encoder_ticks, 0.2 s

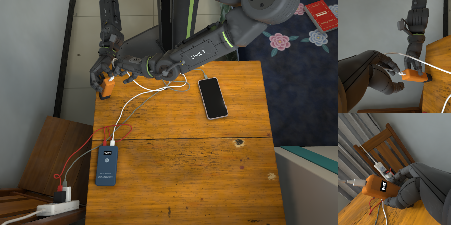R joints 8 -2 -68 91 -52 -26 141, 354 261 732, 12 97 -20, 99 -11 4, 30, tips 11 15 105, 20 56 105, 6 60 106, -8 36 47, -19 35 43. L joints 40 120 -88 142 32 20 -10, 295 307 818, 60 -7 -80, -26 93 -27, 24, tips 13 -22 105, 20 -57 105, 5 -59 105, -9 -34 55, -18 -33 50. Torso joints 593. Base. Camera 364 714 1551, -17 -29 -94, -85 53 0
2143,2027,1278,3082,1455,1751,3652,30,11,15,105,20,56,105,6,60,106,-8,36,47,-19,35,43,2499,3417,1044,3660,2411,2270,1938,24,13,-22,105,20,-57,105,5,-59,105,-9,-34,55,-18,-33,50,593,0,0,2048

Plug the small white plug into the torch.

2144,2027,1279,3080,1459,1749,3653,15,16,40,99,20,51,104,4,49,102,-8,37,47,-19,35,42,2496,3422,1046,3660,2409,2278,1940,20,13,-22,105,20,-57,105,5,-52,102,-9,-34,54,-18,-33,49,593,0,0,2048
